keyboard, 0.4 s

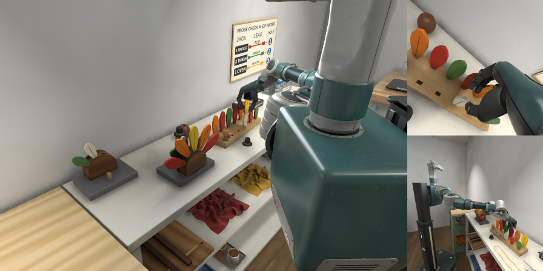R 191 499 1169, -4 100 2, -82 -5 58, 25, tips 14 27 124, 23 67 126, 6 67 126, -10 40 66, -22 39 60. Base. Camera 619, 0 48 88, 100 0 0

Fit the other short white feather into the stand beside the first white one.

> d1 f6 w2 i1 x1
